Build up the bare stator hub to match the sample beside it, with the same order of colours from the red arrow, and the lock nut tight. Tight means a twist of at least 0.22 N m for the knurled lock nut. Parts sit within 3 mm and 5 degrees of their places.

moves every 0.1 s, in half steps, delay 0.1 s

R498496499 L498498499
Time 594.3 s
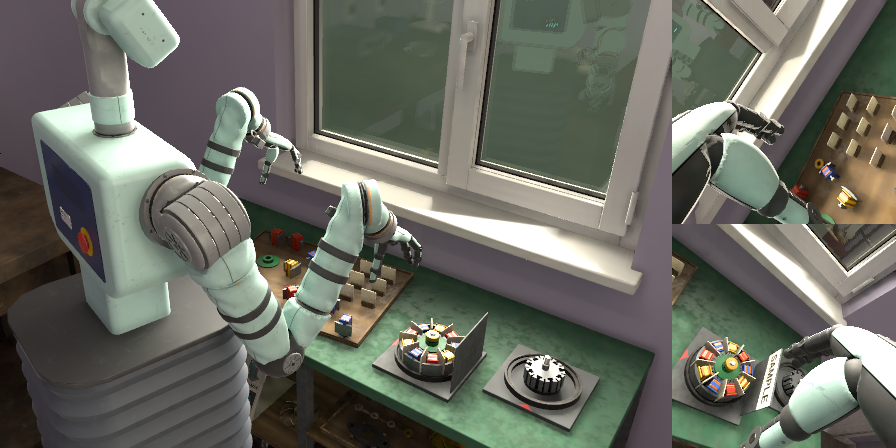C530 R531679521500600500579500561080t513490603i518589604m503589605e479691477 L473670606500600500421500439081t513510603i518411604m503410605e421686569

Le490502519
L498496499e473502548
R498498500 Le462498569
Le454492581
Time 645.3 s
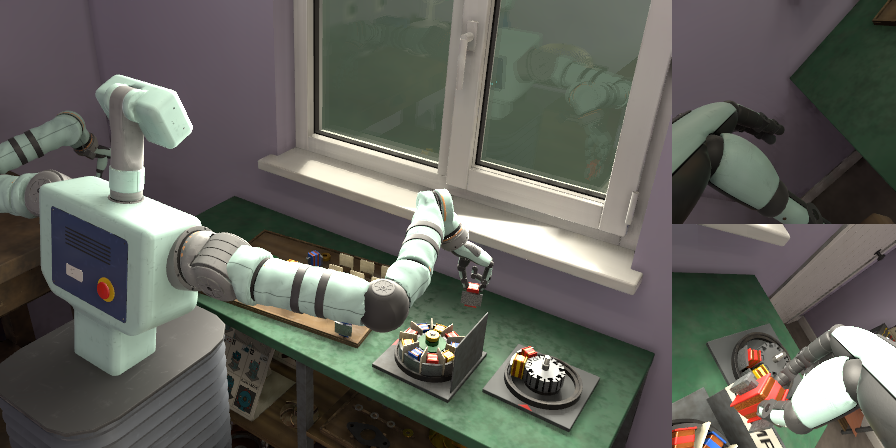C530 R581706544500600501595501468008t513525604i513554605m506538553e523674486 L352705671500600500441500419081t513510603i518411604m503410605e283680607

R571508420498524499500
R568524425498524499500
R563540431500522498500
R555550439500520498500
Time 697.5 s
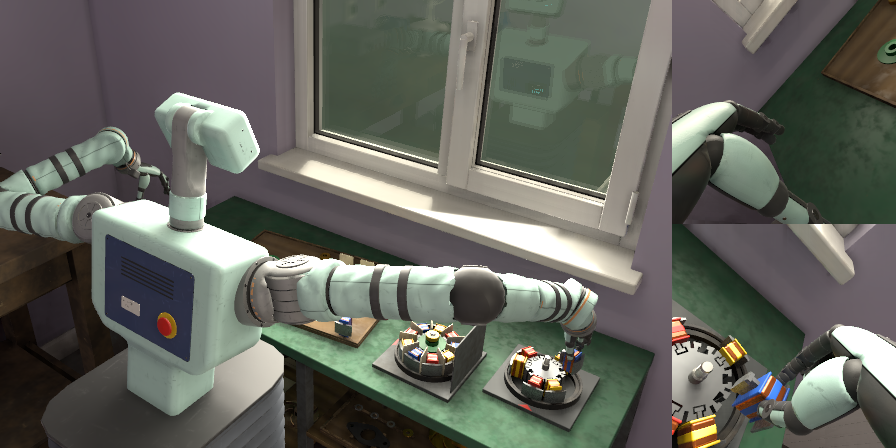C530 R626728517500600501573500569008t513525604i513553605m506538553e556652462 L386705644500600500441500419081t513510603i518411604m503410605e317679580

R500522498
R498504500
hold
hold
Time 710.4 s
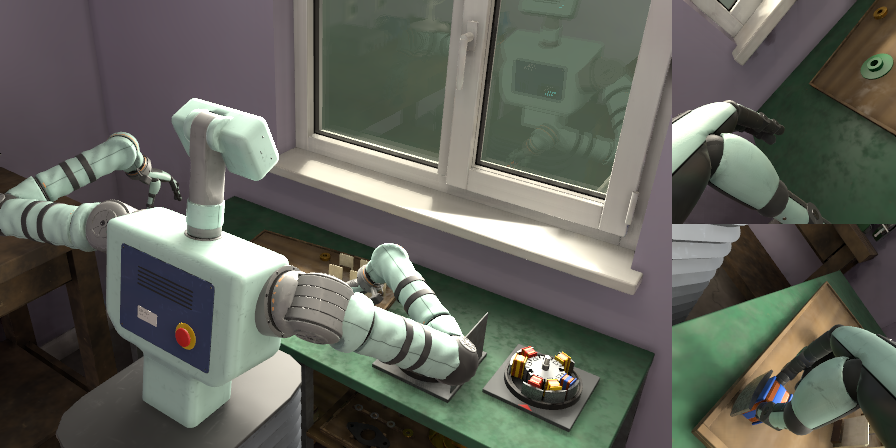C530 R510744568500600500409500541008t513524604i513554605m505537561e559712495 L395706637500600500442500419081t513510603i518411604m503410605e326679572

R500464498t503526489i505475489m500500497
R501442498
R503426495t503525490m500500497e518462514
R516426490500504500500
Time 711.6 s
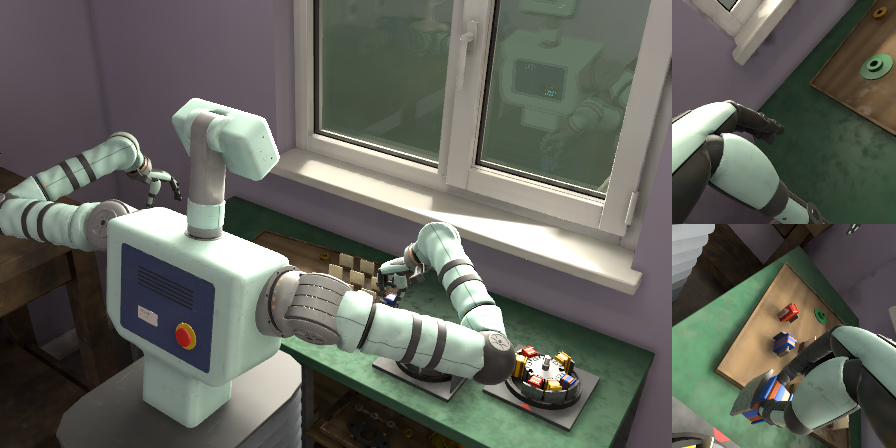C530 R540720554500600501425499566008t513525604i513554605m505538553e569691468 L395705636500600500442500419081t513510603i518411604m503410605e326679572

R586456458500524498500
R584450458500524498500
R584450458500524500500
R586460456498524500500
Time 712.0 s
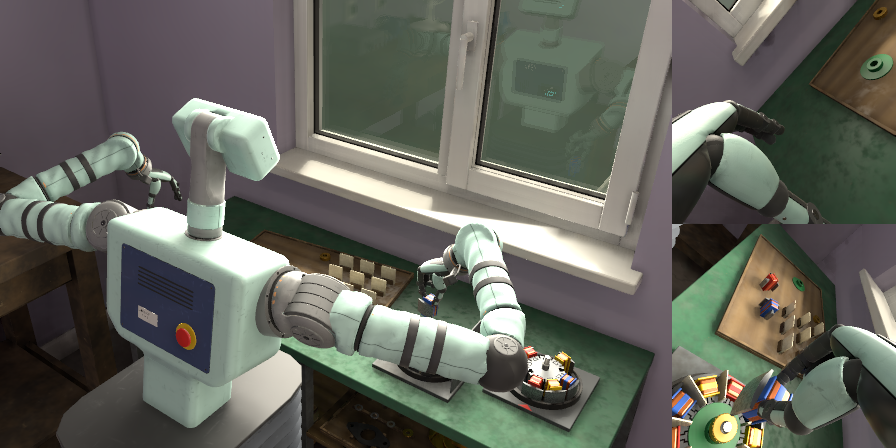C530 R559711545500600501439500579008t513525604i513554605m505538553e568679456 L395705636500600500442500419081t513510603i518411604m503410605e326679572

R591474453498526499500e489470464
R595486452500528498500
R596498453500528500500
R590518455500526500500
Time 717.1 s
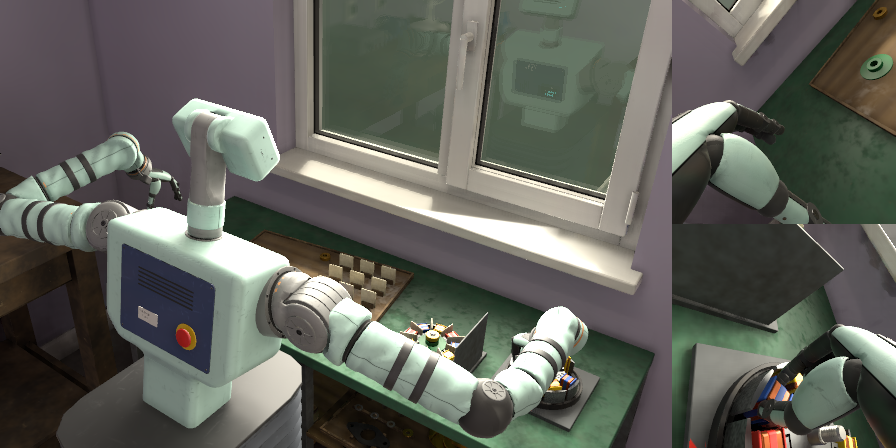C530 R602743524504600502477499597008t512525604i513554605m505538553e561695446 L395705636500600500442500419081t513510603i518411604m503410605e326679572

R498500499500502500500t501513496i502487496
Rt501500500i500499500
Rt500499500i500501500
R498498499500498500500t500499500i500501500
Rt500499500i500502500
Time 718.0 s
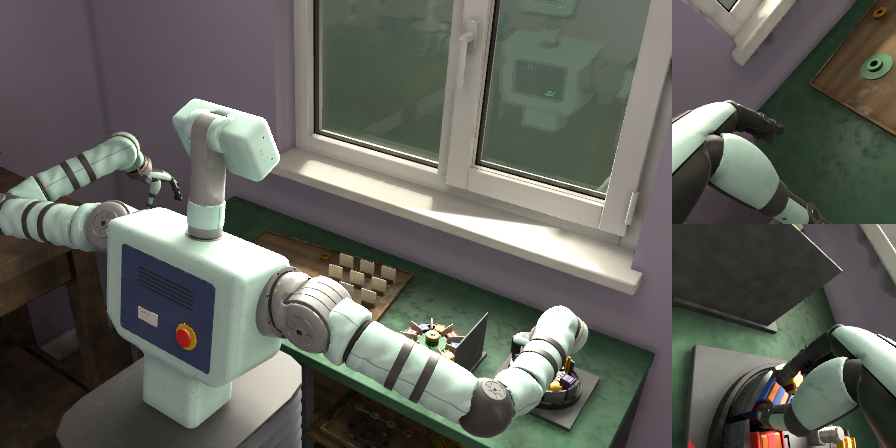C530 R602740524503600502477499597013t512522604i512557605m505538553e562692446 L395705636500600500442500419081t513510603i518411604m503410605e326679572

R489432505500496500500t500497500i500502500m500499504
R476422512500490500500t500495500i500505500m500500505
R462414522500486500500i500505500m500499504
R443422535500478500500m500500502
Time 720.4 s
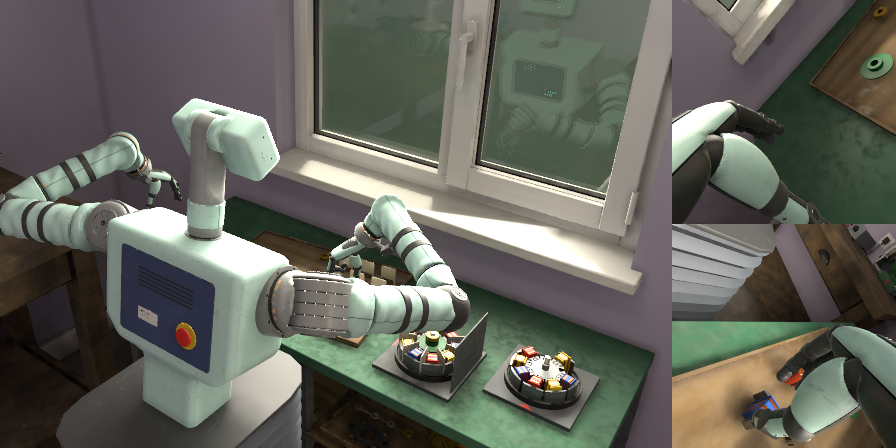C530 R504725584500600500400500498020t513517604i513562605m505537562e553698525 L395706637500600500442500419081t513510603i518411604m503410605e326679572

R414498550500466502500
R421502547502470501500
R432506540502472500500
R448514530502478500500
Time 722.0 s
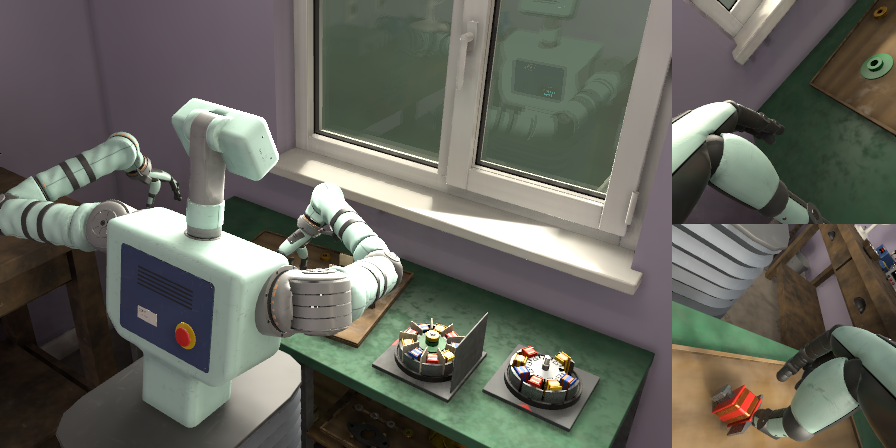C530 R478734600500600500407500463020t513517604i513562605m505537562e528697545 L395706637500600500442500419081t513510603i518411604m503410605e326679572

R503536495502496500500
R501534496
R500526498t500503500i500497500
R500516498t501509499i501491499m500500499
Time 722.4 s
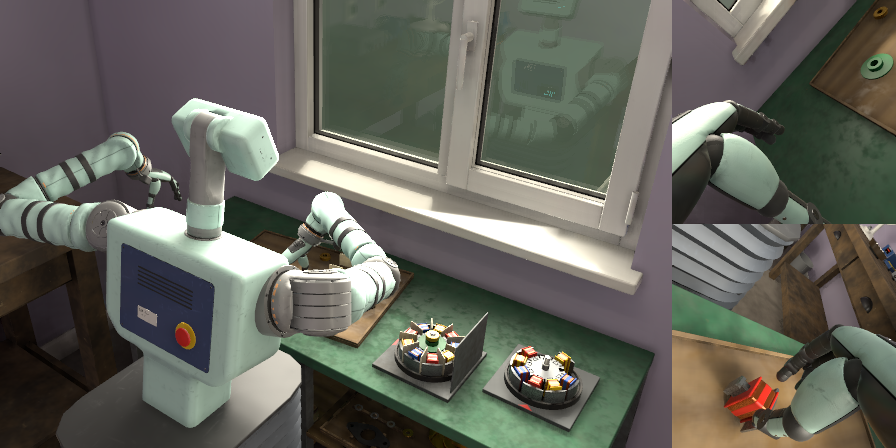C530 R478742599500600500408500461020t513517604i513562605m505537562e526701544 L395706637500600500442500419081t513510603i518411604m503410605e326679572

R501508496t500505500i500495500m500500501
R501502496t500504500i500495500
Rt500502500i500501500m500500501
Rt500503500
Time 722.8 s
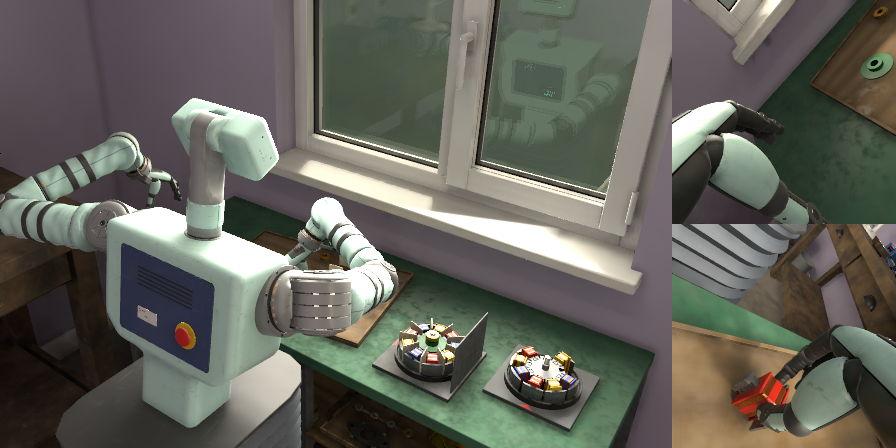C530 R478744599500600500408500461011t513523604i513557605m505537563e526702544 L395706637500600500442500419081t513510603i518411604m503410605e326679572

Rt500499500i500499500
Rt500509498i501489498m500500499
Rt502518494i503479493m500500497
Rt502525490i504474489
Rm500500497
Rt503525490i504475489m500500497
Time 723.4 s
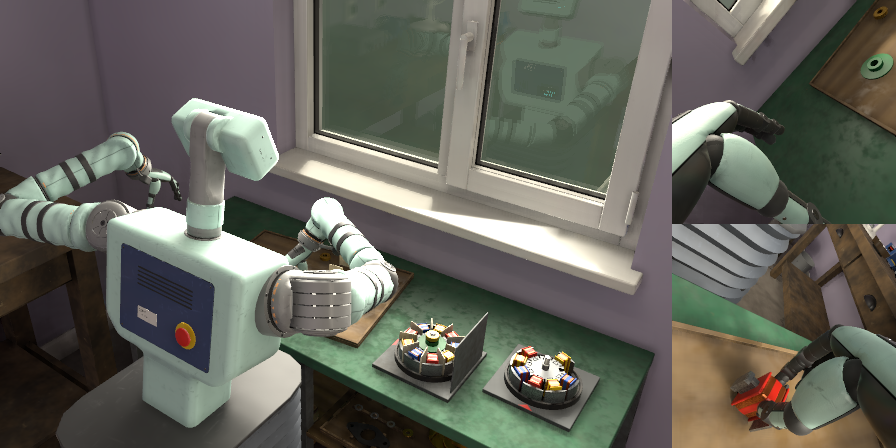C530 R478744599500600500408500461008t513525604i514554605m505537560e526702544 L395706637500600500442500419081t513510603i518411604m503410605e326679572

hold
R503496497m500500497
hold
R501496496
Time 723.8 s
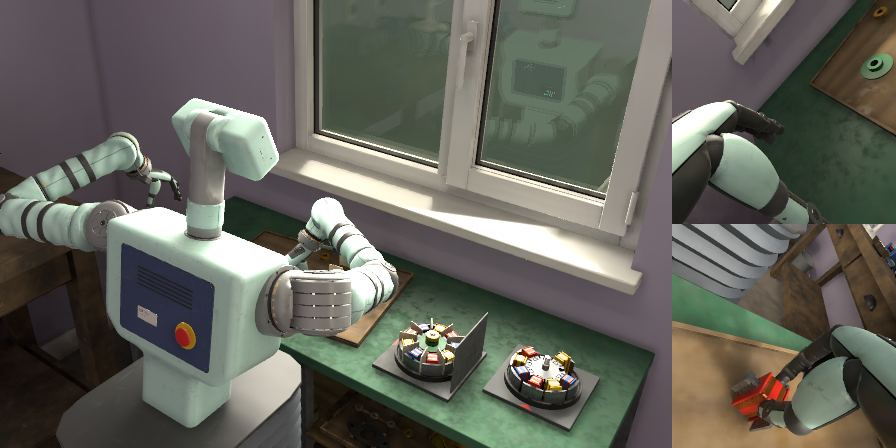C530 R479744599500600500408500461008t513525604i513554605m506537557e526702544 L395706637500600500442500419081t513510603i518411604m503410605e326679572

Rm500500498
hold
R500494498
R498480499m500501498
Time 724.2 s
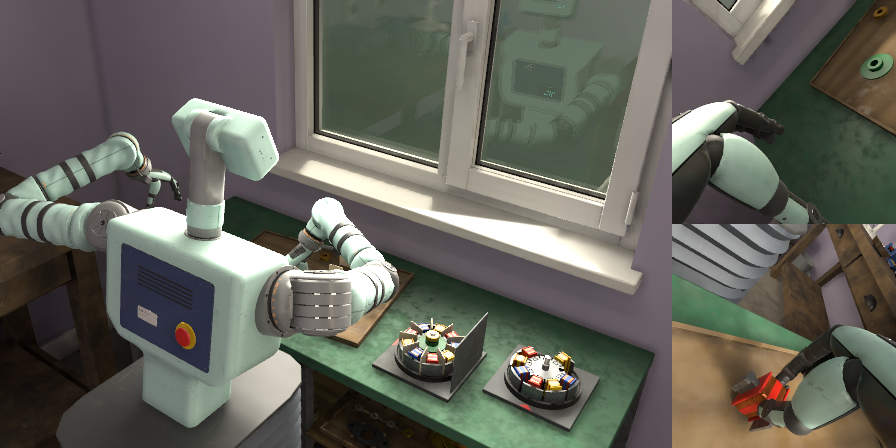C530 R479744599500600500408500461008t513525604i513554605m506537555e526702544 L395706637500600500442500419081t513510603i518411604m503410605e326679572

R498464499
R500444498
R501426496498502500500
R514422490498508500500
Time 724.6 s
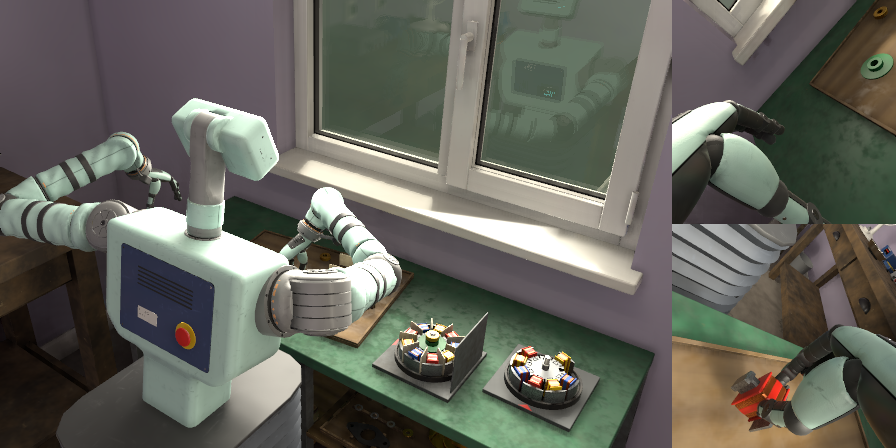C530 R478733599500600500408500462008t513525604i513554605m506538553e528696545 L395706637500600500442500419081t513510603i518411604m503410605e326679572

R534430481500514500500e540478486
R557448471500520502500e558492467
R573466461499528502500
R586482456498532500500
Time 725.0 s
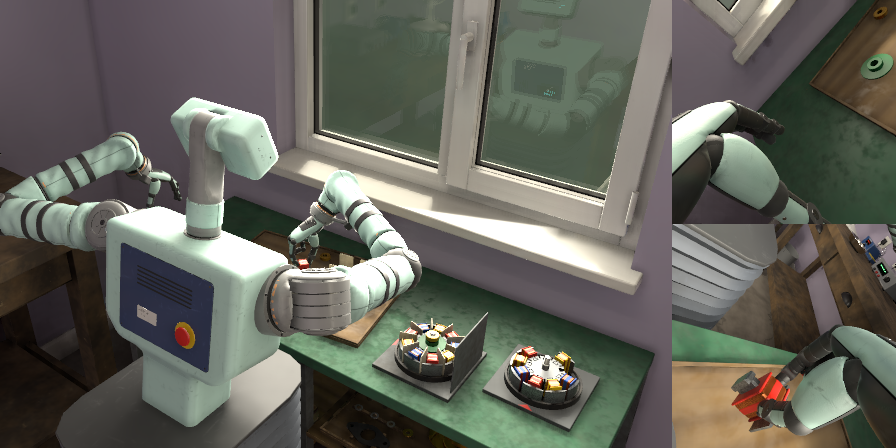C530 R489721594500600501403500477008t513525604i513554605m506538553e541693538 L395706637500600500442500419081t513510603i518411604m503410605e326679572

R592492454498536500500
R593498452498536500500
R593498452500536500500
R593498452500538500500
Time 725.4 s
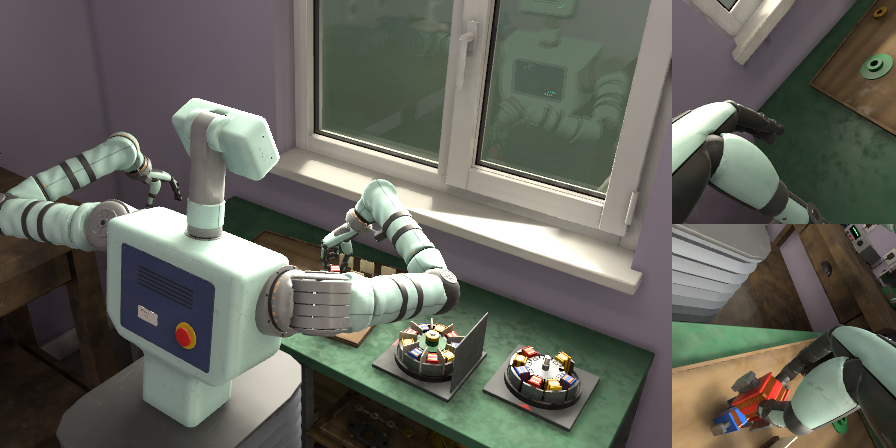C530 R510720584500600501400500504008t513525604i513554605m506538553e557695520 L395706637500600500442500419081t513510603i518411604m503410605e326679572

R593498452498538500500
R593498452498536500500e536502415
R593498452498536500500e529502417
R593498452498536500500
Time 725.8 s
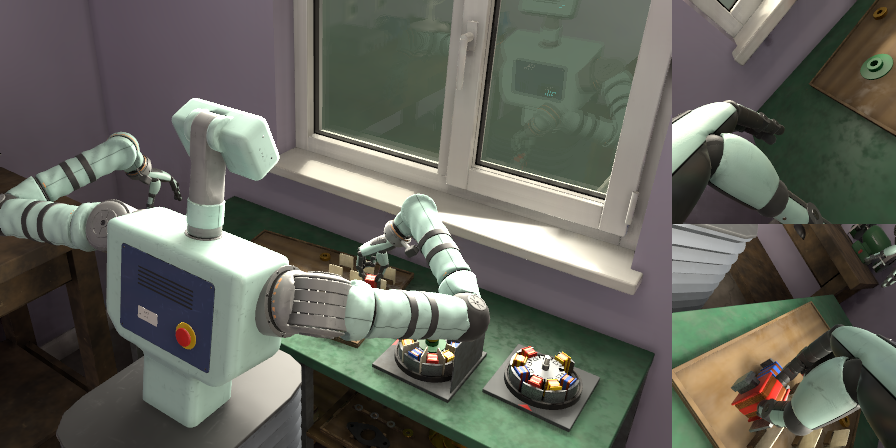C530 R530721574499600500405499532008t513525604i513554605m506538553e566695500 L395706637500600500442500419081t513510603i518411604m503410605e326679572

R593498452500536498500
R593494452500536498500
R591488453500536500500
R586472456500534500500
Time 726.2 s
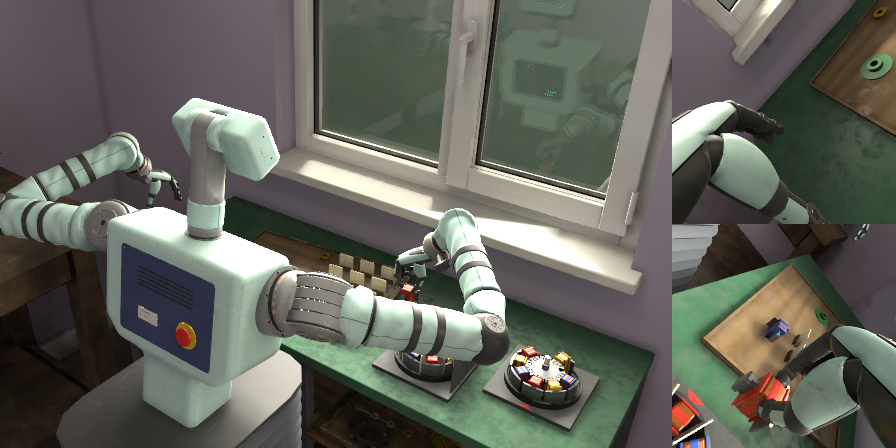C530 R551720564500600501418499557008t513525604i513554605m506538553e570692482 L395705636500600500442500419081t513510603i518411604m503410605e326679572

R582456459500532498500
R581450459498532499500
R581450459498532500500
R584458456500532500500
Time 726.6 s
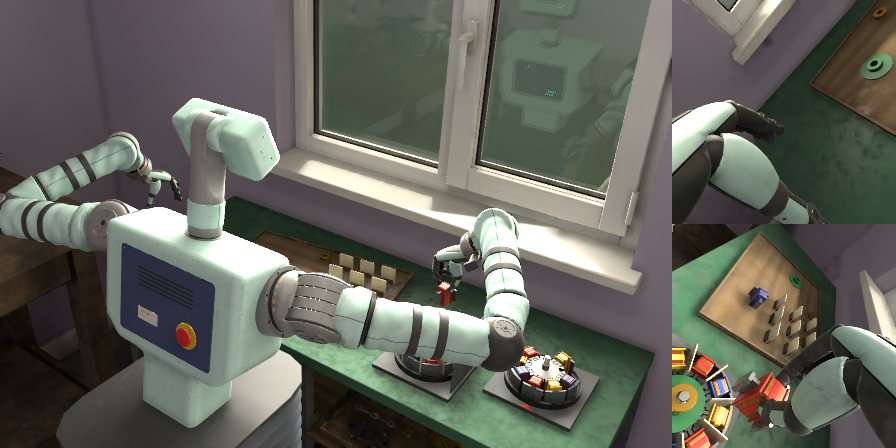C530 R569710555500600500434500575008t513525604i513554605m506538553e571683471 L395705636500600500442500419081t513510603i518411604m503410605e326679572

R588470455500534500500
R589484453500536498500
R591492453500536498500
R590502455500536498500t502525490
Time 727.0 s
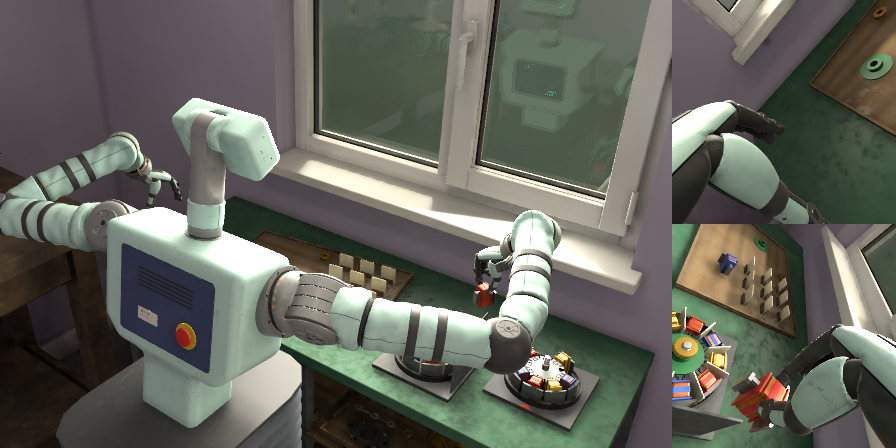C530 R589706546499600500456499590008t513525604i513554605m506538553e570677462 L395705636500600500442500419081t513510603i518411604m503410605e326679572

R588512455500536498500
R586528456500536500500
R582542457500534498500
R579548460500532498500
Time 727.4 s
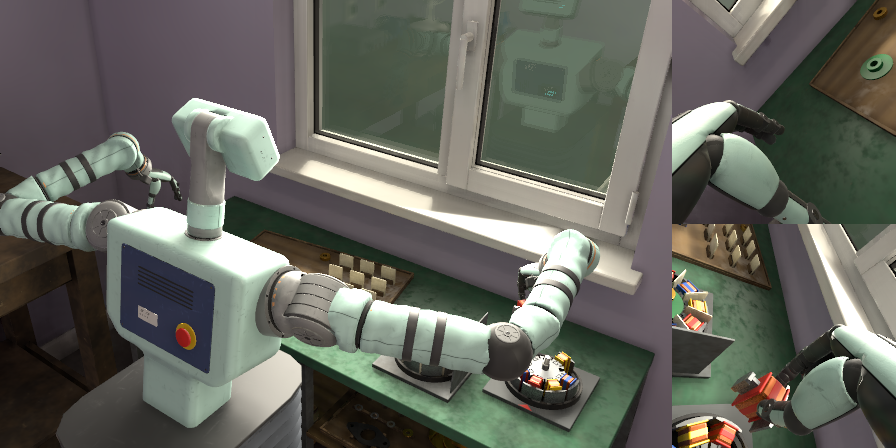C530 R608713536499600501482499598008t513525604i513554605m506538553e569678458 L395705636500600500442500419081t513510603i518411604m503410605e326679572

R577546460500532498500
R573538463498530499500
R566530467498528499500
R553530472500522498500
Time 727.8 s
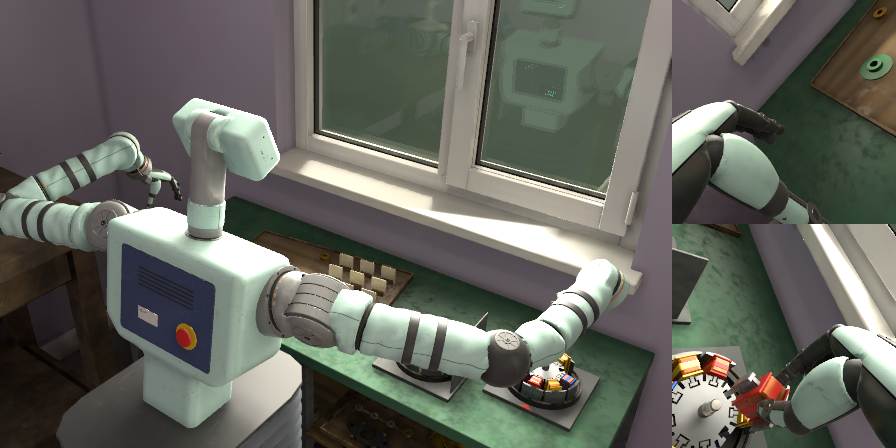C530 R625721528499600500505500600008t513525604i513554605m506538553e569682461 L395705636500600500442500419081t513510603i518411604m503410605e326679572

R536532481500516498500
R518538491
R503538497500502498500
R498524499
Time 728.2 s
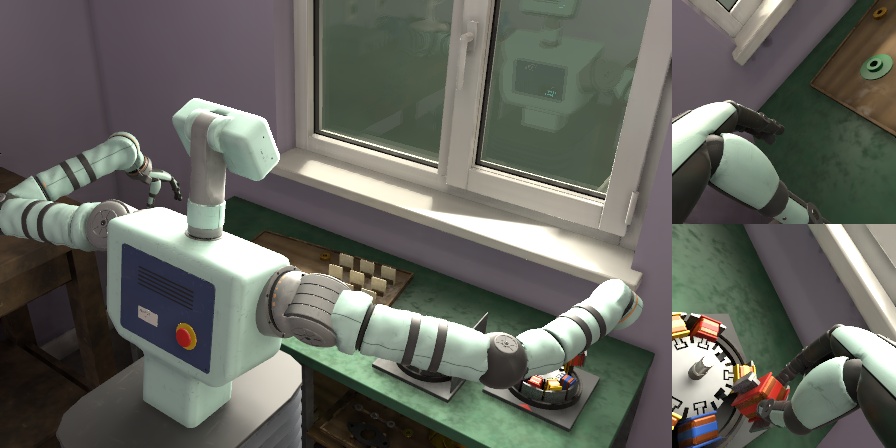C530 R630730525499600500512500599008t513525604i513554605m506538553e569686463 L395705636500600500442500419081t513510603i518411604m503410605e326679572

hold
hold
hold
hold
hold
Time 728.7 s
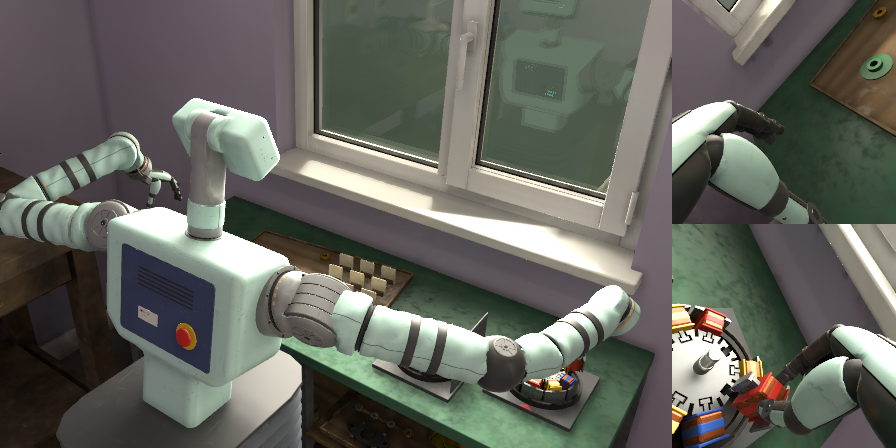C530 R630731525500600500512500599008t513525604i513554605m506538553e569686463 L395705636500600500442500419081t513510603i518411604m503410605e326679572

R498496500
R496496501
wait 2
Rt501525490
hold
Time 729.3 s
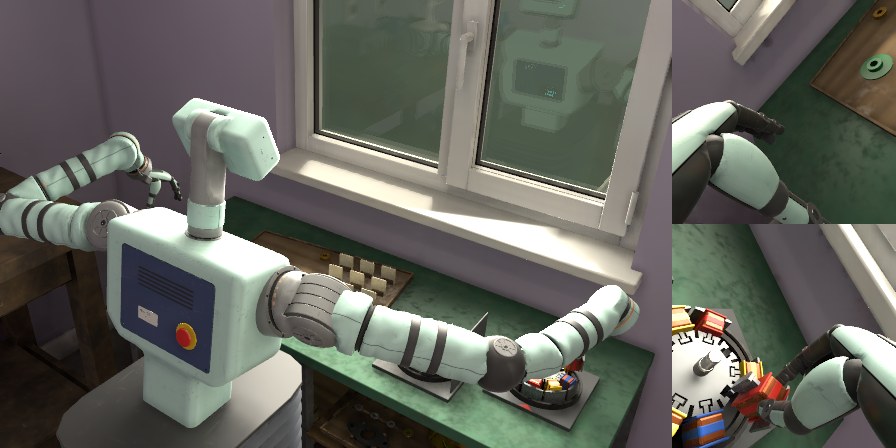C530 R630731526500600500512500599008t513525604i513554605m506538553e569686463 L395705636500600500442500419081t513510603i518411604m503410605e326679572

R498498499
R498500499
R498504499502500500500
R498506499
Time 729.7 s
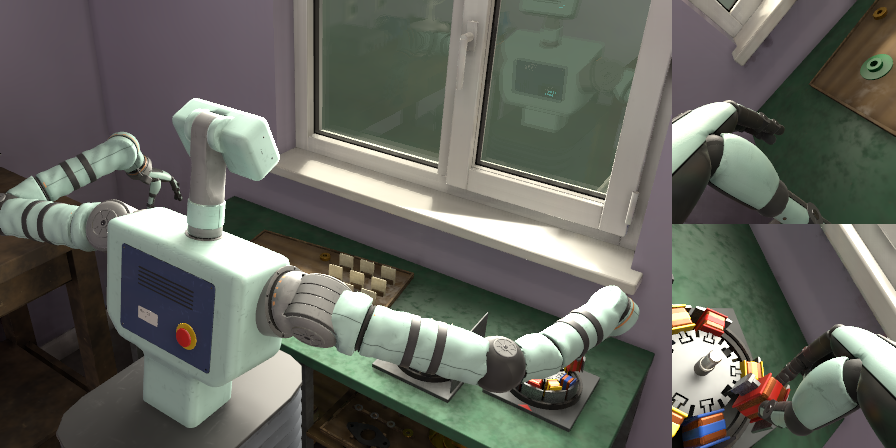C530 R630732526500600500512500599008t512525604i513554605m506538553e569687463 L395705636500600500442500419081t513510603i518411604m503410605e326679572

R498506499
R498506499
R498508499
R498508499
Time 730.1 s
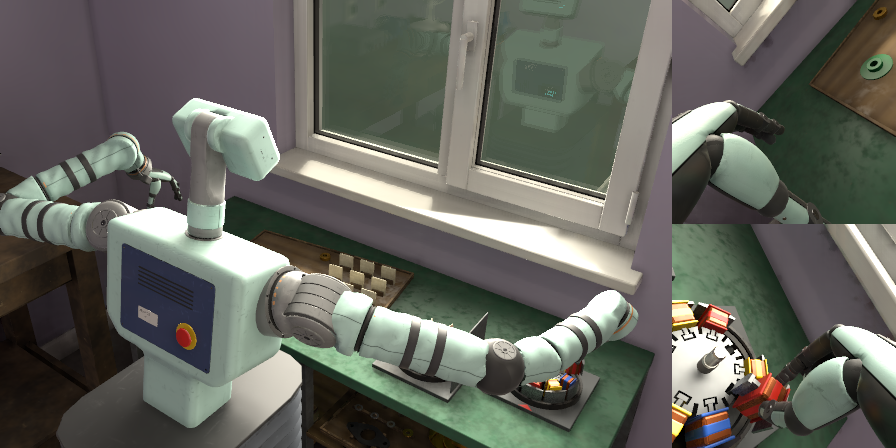C530 R630734526500600501512499599008t512525604i513554605m506538553e569688463 L395705636500600500442500419081t513510603i518411604m503410605e326679572

R498506500
R498506500
R498506499
R498506499
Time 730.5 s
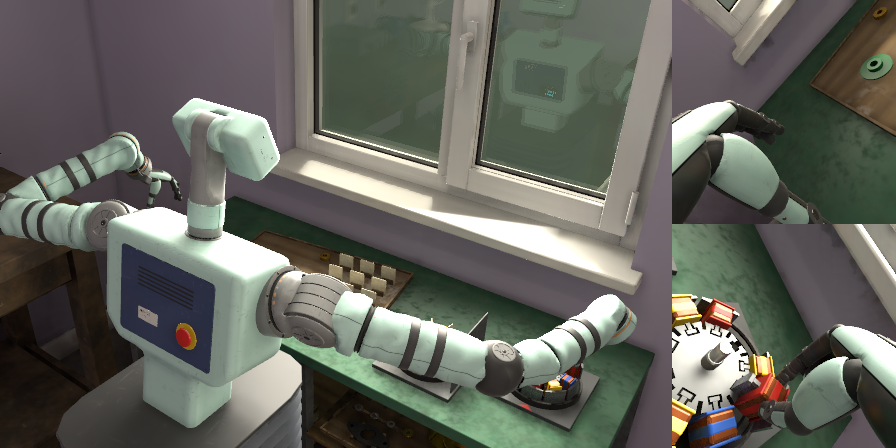C530 R630737526500600501512499599008t512525604i513554605m506538553e568690463 L395705636500600500442500419081t513510603i518411604m503410605e326679572

R500506498
R500506498
R498506499
R498508499
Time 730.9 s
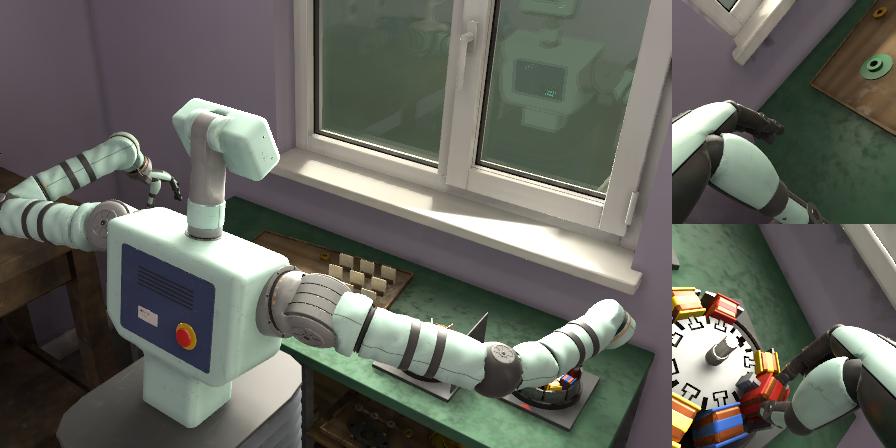C530 R630739526500600501512499599008t512525604i513554605m506538553e568691464 L395705636500600500442500419081t513510603i518411604m503410605e326679572

R498508499
R498508499t504525490
R498506499
R500506498
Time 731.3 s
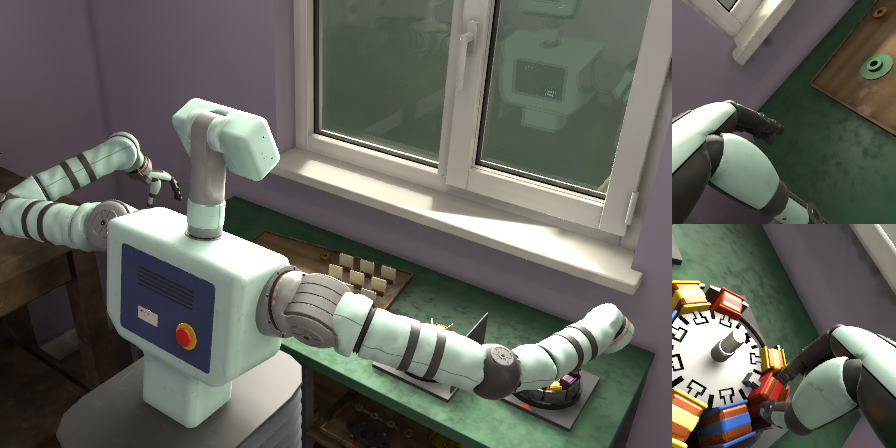C530 R630742526500600501512499599008t512525604i513554605m506538553e568692464 L395705636500600500442500419081t513510603i518411604m503410605e326679572

R500504498
hold
hold
Rt501513496i502487496
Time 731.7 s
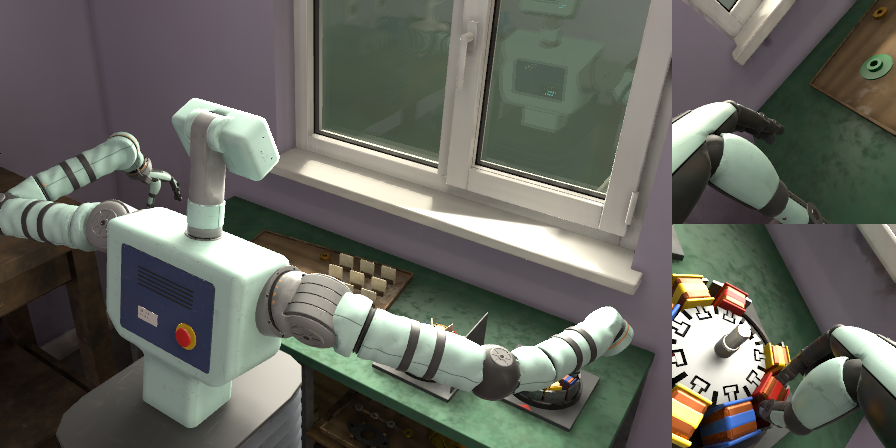C530 R630743526500600501512499599010t513523604i513555605m506538553e568693465 L395705636500600500442500419081t513510603i518411604m503410605e326679572

Rt501500500i500499500
Rt500499500i500501500
Rt500499500i500501500
Rt500499500i500502500
R498496499
R498478499t500499500
R498458500i500499500
R492446502
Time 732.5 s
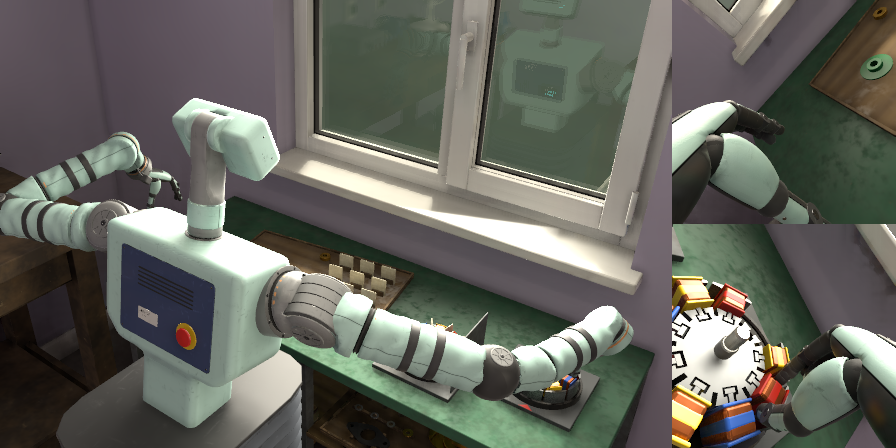C530 R630740526500600501512499599013t513522604i512557605m506538553e568691464 L395705636500600500442500419081t513510603i518411604m503410605e326679572

R483444506t500497500i500502500m500499504
R468444514500502502500t500495500i500505500m500500505
R450448523i500505500m500500505
R428454534500502500500m500500505
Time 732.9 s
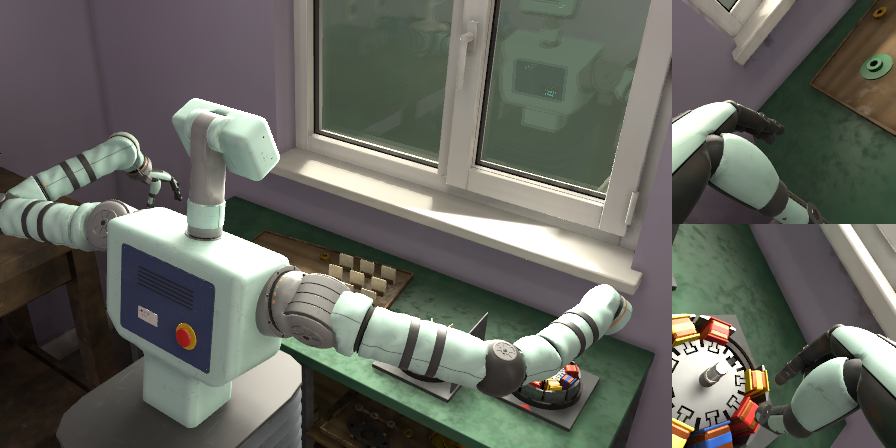C530 R625729528500600500513500599017t512519604i512560605m506537557e568684458 L395705636500600500442500419081t513510603i518411604m503410605e326679572

R414460542500504500500i500502500m500499504
R410458543500504502500m500499504
R414454542502504501500
R414458542502504501500
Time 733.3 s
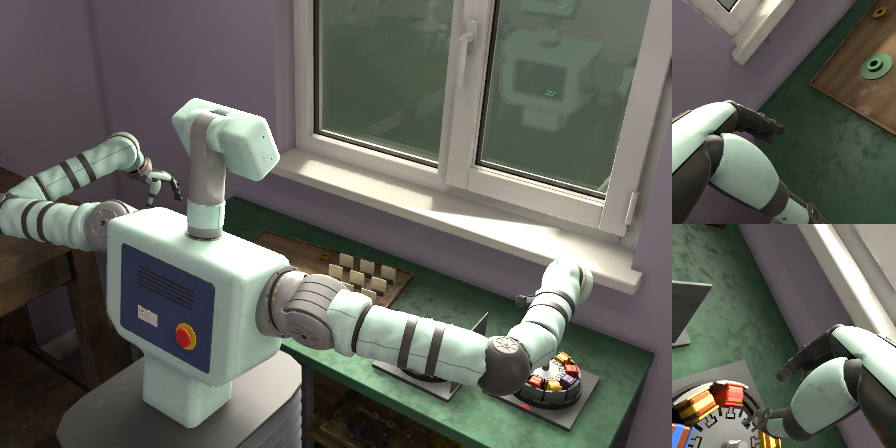C530 R607720537500600500516500599020t512517604i512562605m506536562e567676452 L395705636500600500442500419081t513510603i518411604m503410605e326679572

R410466545500504502500
R408480546500504502500
R406492546
R406500546502502501500
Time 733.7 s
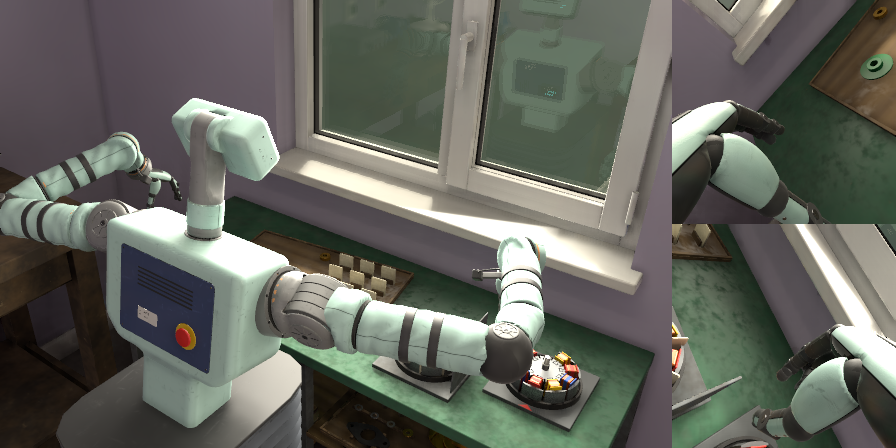C530 R587715547500600500519500598020t512517604i512562605m506536562e568672454 L395705636500600500442500419081t513510603i518411604m503410605e326679572

R408508546500504502500
R412526543500504502500
R416540542500504500500
R414540542502504500500
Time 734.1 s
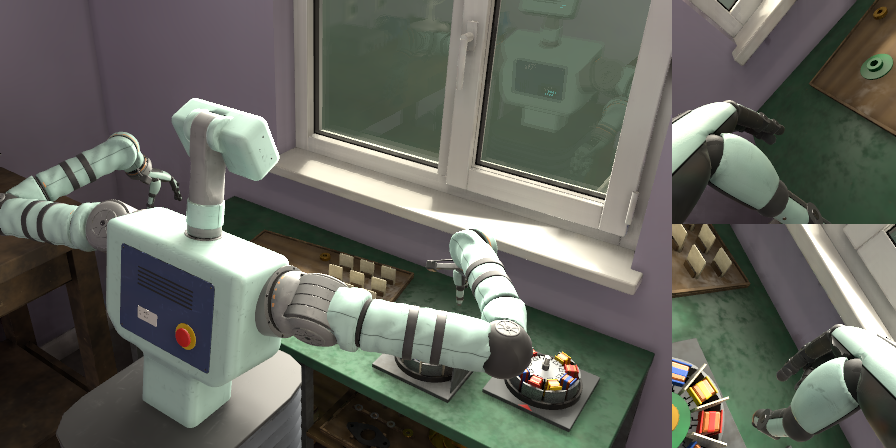C530 R568719557500600500522500598020t512517604i512562605m506536562e570680463 L395705636500600500442500419081t513510603i518411604m503410605e326679572

R412530543502504501500
R410516543500504502500
R408504544500504500500
R406498546500504500500
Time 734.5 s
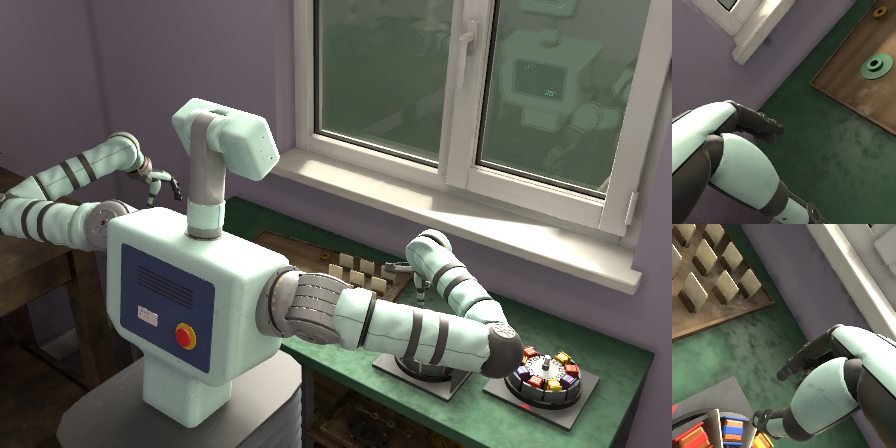C530 R548725567500600500525500597020t512517604i512562605m506536562e570690478 L395705636500600500442500419081t513510603i518411604m503410605e326679572

R406496546500504500500
R408496546500504500500
R408496544500504500500
R408498544500504502500
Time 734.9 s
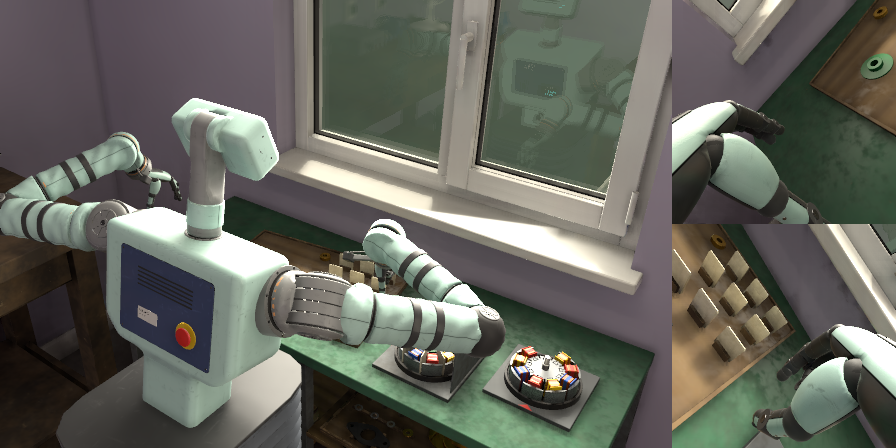C530 R528725578500600500529500596020t512517604i512562605m506536562e566694500 L395706637500600500442500419081t513510603i518411604m503410605e326679572

R410498543502504501500e456520596
R417502539502504500500
R428506534
R444514524500502500500
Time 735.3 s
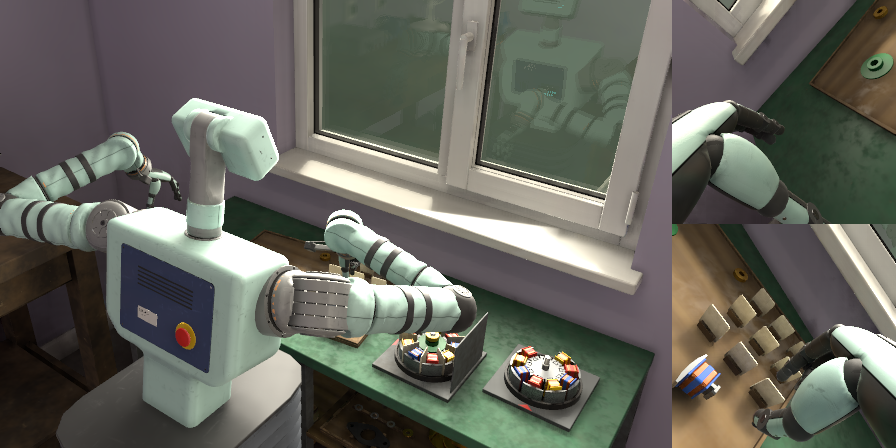C530 R509726588501600500532500595020t512517604i512562605m506536562e556697519 L395706637500600500442500419081t513510603i518411604m503410605e326679572

R461520516
R478526510
R488530503
R496518499
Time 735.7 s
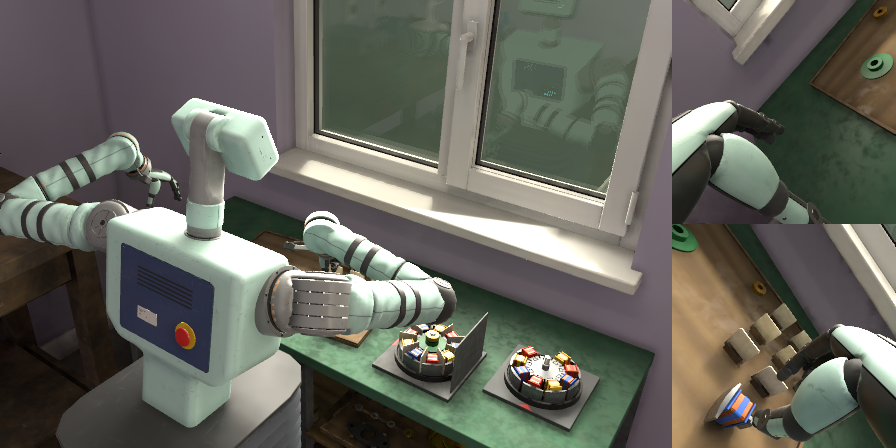C530 R501732592501600499532500595020t512517604i512562605m506536562e551701524 L395706637500600500442500419081t513510603i518411604m503410605e326679572

R500504498
hold
hold
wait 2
R501498496
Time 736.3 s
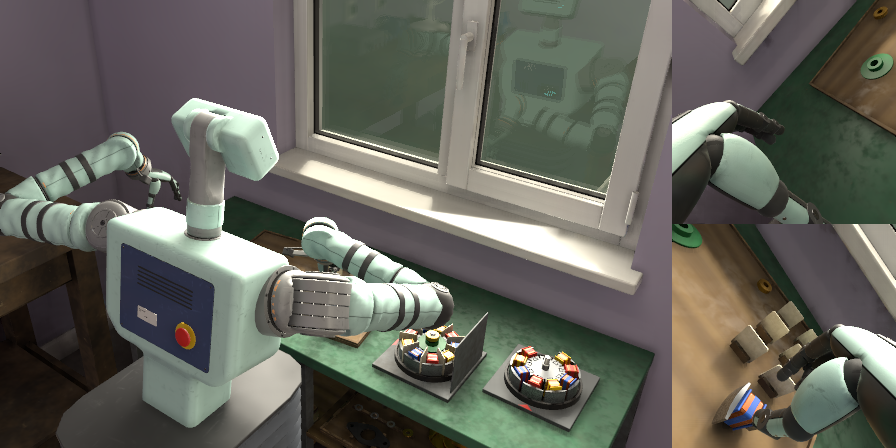C530 R501733592501600500532500595020t512517604i512562605m506536562e551702523 L395706637500600500442500419081t513510603i518411604m503410605e326679572

R503498495
hold
hold
hold
R501516498
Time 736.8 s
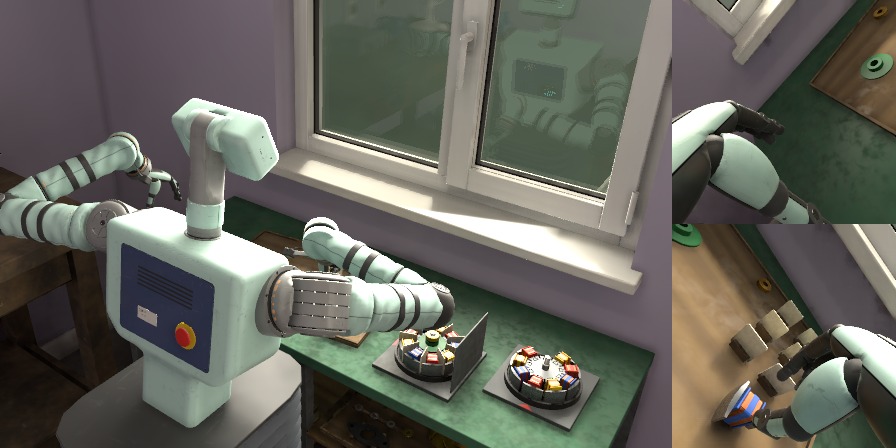C530 R501734591501600500532500595020t512517604i512562605m506536562e552702523 L395706637500600500442500419081t513510603i518411604m503410605e326679572

R501534498500500502500
R499538496
R500530498t500502500i500498500
R501522498t501506499i501493499m500500499
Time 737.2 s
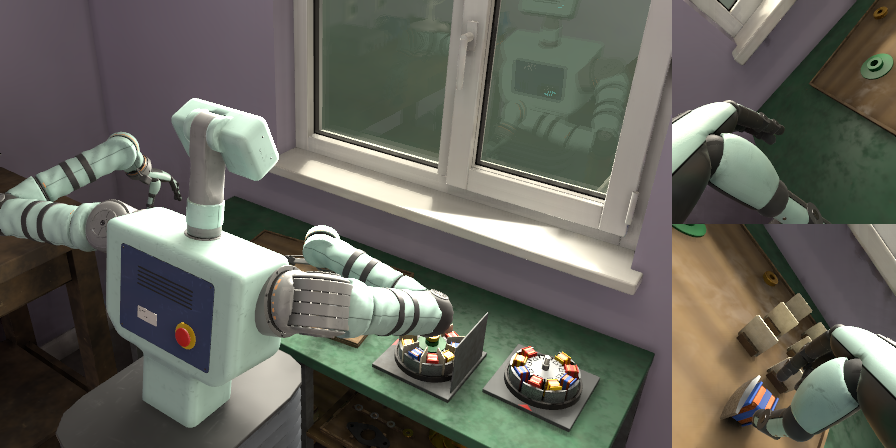C530 R501741591500600500532500595020t512517604i512562605m506536562e550707521 L395706637500600500442500419081t513510603i518411604m503410605e326679572

R501514498t500502500i500498500m499500500
R499504496500498500500t500504500i500495500
R499498496
Rt500503500i500495500
